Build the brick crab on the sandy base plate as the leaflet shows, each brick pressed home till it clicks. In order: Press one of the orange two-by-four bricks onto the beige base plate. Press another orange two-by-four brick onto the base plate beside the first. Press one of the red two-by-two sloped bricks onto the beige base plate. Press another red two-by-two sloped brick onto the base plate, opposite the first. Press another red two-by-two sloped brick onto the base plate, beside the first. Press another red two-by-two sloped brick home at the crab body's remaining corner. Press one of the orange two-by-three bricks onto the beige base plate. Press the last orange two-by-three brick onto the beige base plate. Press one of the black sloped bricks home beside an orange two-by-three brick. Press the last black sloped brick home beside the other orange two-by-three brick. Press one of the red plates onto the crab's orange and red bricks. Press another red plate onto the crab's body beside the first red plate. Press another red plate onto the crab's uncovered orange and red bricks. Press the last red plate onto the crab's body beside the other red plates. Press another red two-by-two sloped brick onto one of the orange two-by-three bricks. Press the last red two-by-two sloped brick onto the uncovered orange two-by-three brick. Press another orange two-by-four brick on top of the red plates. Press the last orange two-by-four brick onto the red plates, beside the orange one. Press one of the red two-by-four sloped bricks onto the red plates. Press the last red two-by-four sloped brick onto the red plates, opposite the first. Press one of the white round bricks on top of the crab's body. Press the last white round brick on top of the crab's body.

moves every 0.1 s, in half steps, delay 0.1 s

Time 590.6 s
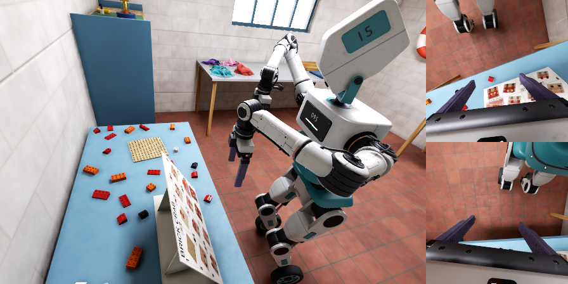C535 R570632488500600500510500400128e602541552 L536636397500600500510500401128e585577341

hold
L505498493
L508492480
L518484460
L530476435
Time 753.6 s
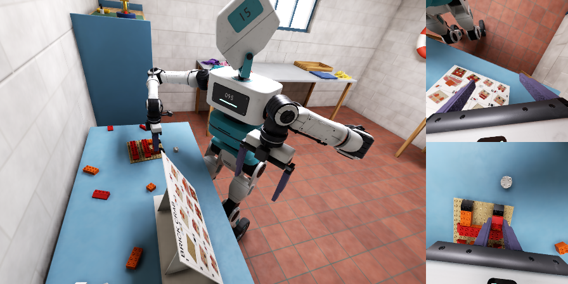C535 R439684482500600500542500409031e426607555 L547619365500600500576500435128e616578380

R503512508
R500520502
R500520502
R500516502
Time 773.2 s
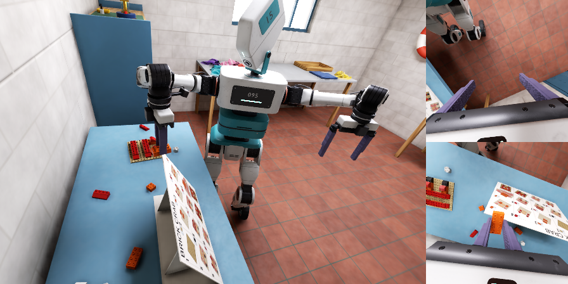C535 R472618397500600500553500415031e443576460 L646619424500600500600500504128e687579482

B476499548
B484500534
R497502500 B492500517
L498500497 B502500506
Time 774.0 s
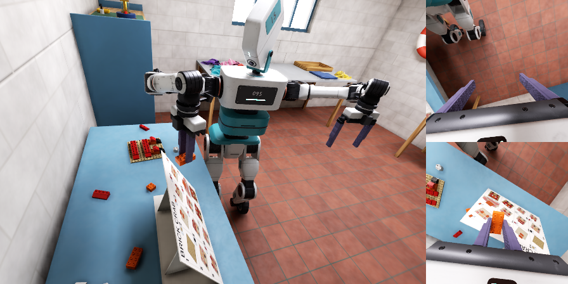C535 R491618383500600500563499423031e453577442 L660619433500600499599500517128e692578495

B556501517
B559501518
L500500500 B557501518
B551501516
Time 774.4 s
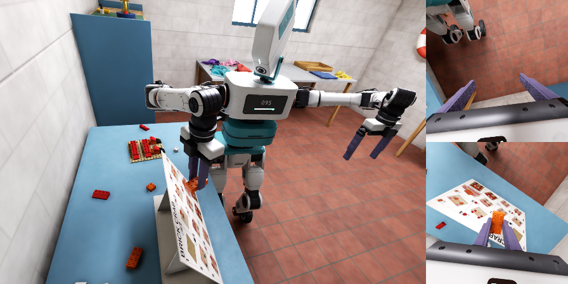C535 R504618354500600500567500426031e462577411 L670619413500600500598500522128e698578477

B543500513
B532500509
B519500506
B506500502
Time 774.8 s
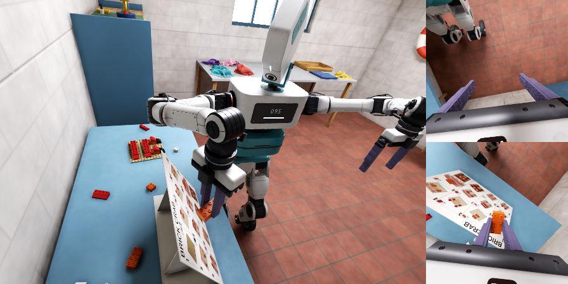C535 R512618337500600500570500428031e469577393 L676619401500600500597500525128e702578467

B500500496
B499500490
B501500484
B502500479
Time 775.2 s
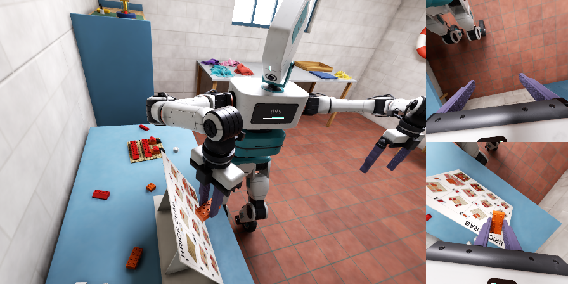C535 R508618339500600500568500426031e466577396 L673619399500600500597500522128e702578463

R498500501 L499500498 B503500474
B503500468
B503500462
B504500457
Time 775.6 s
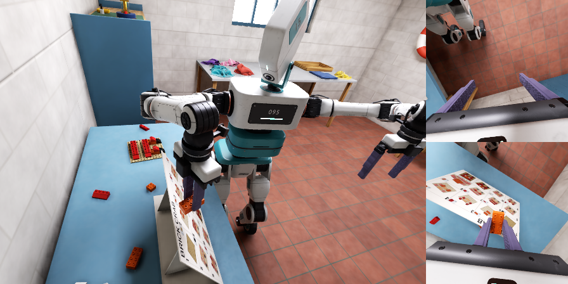C535 R494618345500600500560500420031e458577406 L665619388500600500599500513128e699578449

R498500501 B504500452
B504500448
B504500443
L499500499 B504500439
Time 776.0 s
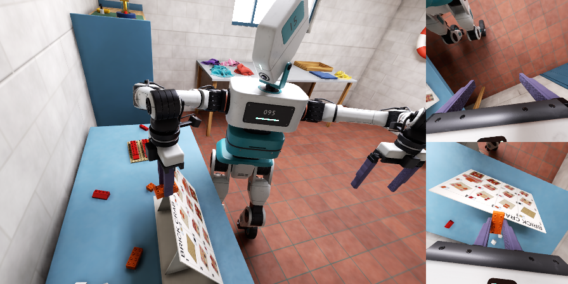C535 R473618357500600500546500411031e447577423 L648619371500600500600500497128e693578426

L499500499 B505500435
B505499432
B505499429
R499500502 B505500426
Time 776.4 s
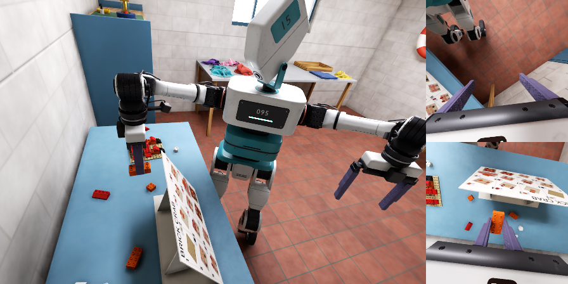C535 R449618377500600500527500404031e438577447 L623619354500600500597500476128e678578399

R499500502 B506500423
L500500500 B506500421
B506499420
B506499419
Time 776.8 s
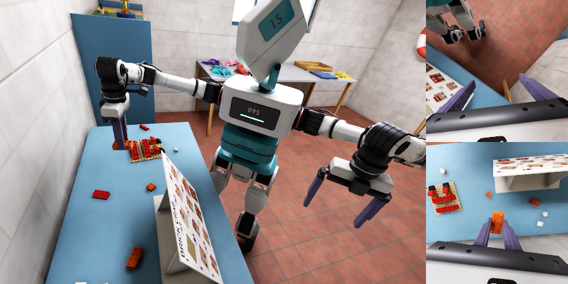C535 R427618407500600500503500400031e433577477 L591619342500600500588500453128e654578371

B506500418
B506500417
B506500417
B506499417
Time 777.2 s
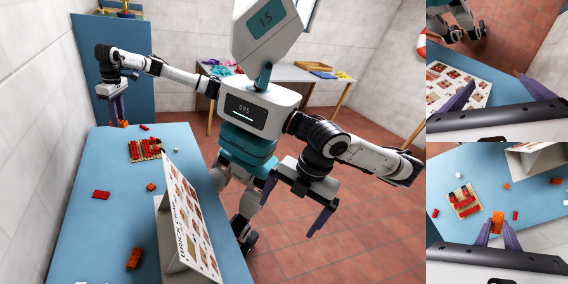C535 R413618443500600500477500403031e437577509 L554619338500600500573500432128e623578350

B506499418
B506500420
B506500422
B506500423
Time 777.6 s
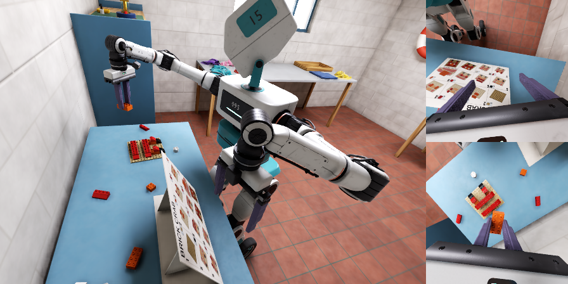C535 R408618480500600500453500412031e448577538 L519619343500600500554500416128e589578338

B506499426
B505499429
B505500432
B505500435
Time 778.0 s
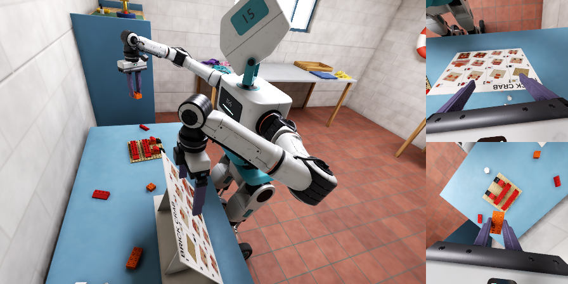C535 R412618513500600500435500424031e464577561 L489619355500600500533500406128e556578334

B504500439
B504500443
B504500447
R499500498 B504500452
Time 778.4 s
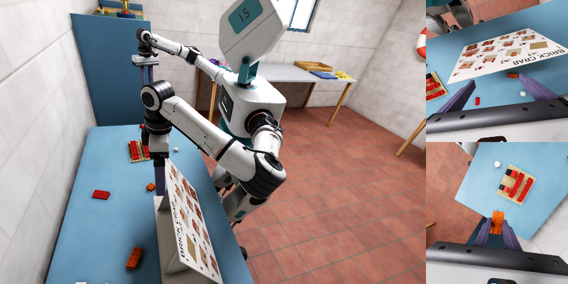C535 R419618536500600500423500436031e476577573 L470619368500600500518500402128e536578336

B503500457
L502500499 B503500462
B502499468
B502499473
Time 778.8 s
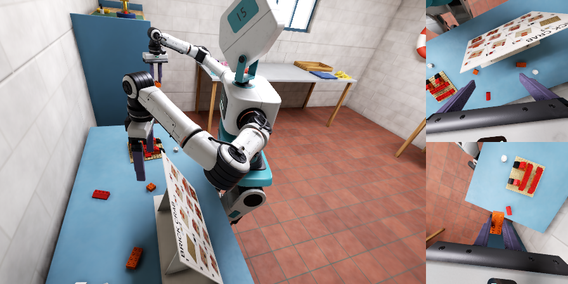C535 R428618555500600500415500447031e492577585 L455619381500600500504500400128e513578341

B502500479
R500500497 B501501484
R499500496 L501500496 B500500490
L503500497
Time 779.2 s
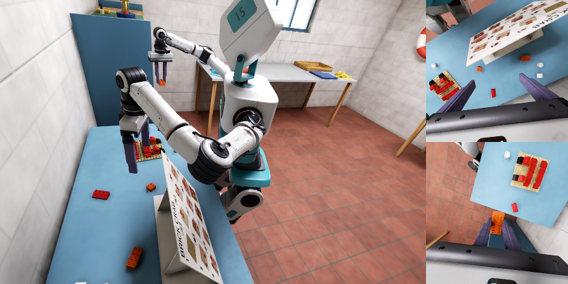C535 R432618561500600500413500451031e497577588 L450619386500600500499500400128e507578343

hold
hold
hold
hold
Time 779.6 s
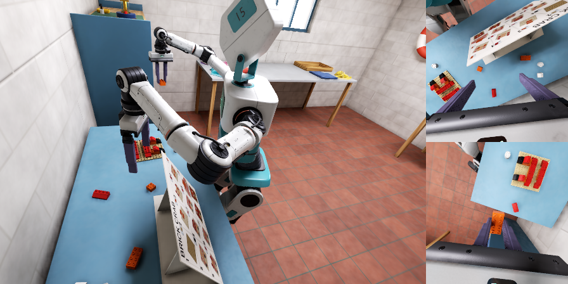C535 R432618561500600500412500452031e497577588 L451619386500600500499500400128e506578343

R498514493e500498500
R494532483500498500500e499498499
R490558468501492501500e494508497
R485582455501490501500
